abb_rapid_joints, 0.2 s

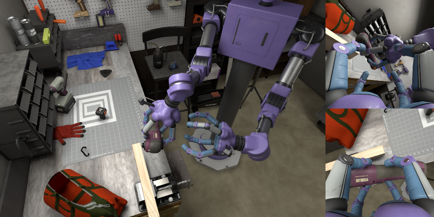R joints 62 -14 56 109 126 -28, 820 -176 211, 31 -27 -91, -91 19 -37, 68, tips 0 -44 177, 35 -5 175, -8 44 177, -53 7 177. L joints 40 -3 68 -121 85 -82, 771 -30 270, 29 -96 4, 23 11 97, 115, tips 0 67 179, 67 0 179, 0 -67 179, -67 0 179. Camera 1254 137 948, -58 -35 -74, -53 85 1
T_ROB_R: MoveAbsJ [62.0,-14.3,55.5,109.0,126.3,-28.1], vmax, fine, tool0;
T_ROB_R: g_MoveTo 68.3;
T_ROB_R: Set_thumb [0.0,-43.7,176.5];
T_ROB_R: Set_index [35.1,-4.6,175.4];
T_ROB_R: Set_middle [-7.7,44.3,176.9];
T_ROB_R: Set_ring [-53.0,6.6,176.8];
T_ROB_L: MoveAbsJ [39.8,-3.4,67.6,-120.8,85.2,-82.4], vmax, fine, tool0;
T_ROB_L: g_MoveTo 114.6;
T_ROB_L: Set_thumb [0.0,66.8,178.8];
T_ROB_L: Set_index [67.2,0.0,178.9];
T_ROB_L: Set_middle [0.0,-67.3,178.9];
T_ROB_L: Set_ring [-67.2,0.0,178.9];

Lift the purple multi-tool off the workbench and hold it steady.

T_ROB_R: MoveAbsJ [64.6,-14.0,57.1,109.9,125.4,-20.5], vmax, fine, tool0;
T_ROB_R: g_MoveTo 53.1;
T_ROB_R: Set_thumb [-1.0,-20.9,166.5];
T_ROB_R: Set_index [6.0,20.1,158.2];
T_ROB_R: Set_middle [20.4,8.1,156.8];
T_ROB_R: Set_ring [-24.0,-21.5,163.8];
T_ROB_L: MoveAbsJ [41.7,-6.6,64.6,-121.4,82.6,-82.8], vmax, fine, tool0;
T_ROB_L: g_MoveTo 114.4;
T_ROB_L: Set_thumb [0.0,67.0,178.8];
T_ROB_L: Set_index [67.4,0.0,178.3];
T_ROB_L: Set_middle [0.0,-67.4,178.3];
T_ROB_L: Set_ring [-67.4,0.0,178.3];
